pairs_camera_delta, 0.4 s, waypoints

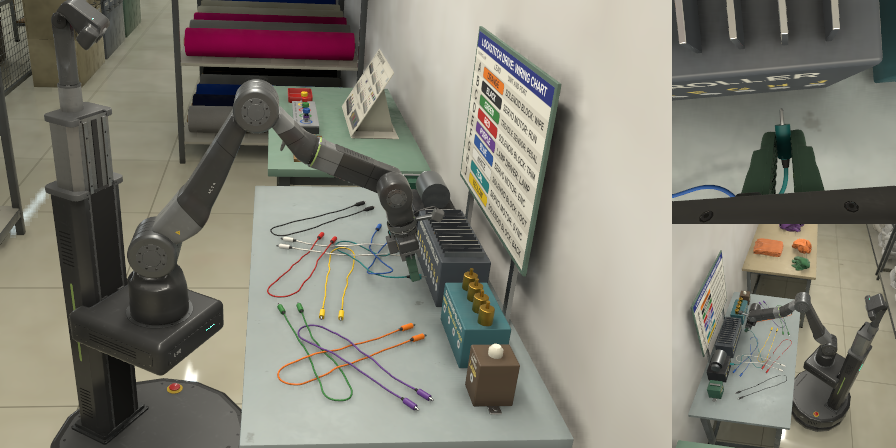R 190 121 1749, 25 86 44, 8 43 -90, 12. Base. Camera 921, 5 -90 -43

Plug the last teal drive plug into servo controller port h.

position x=+9 y=+9 z=+6 rotation rx=+0.0 ry=+0.2 rz=+0.0 grip=-11 | base forward=+0 left=+0 turn_left=+0.0
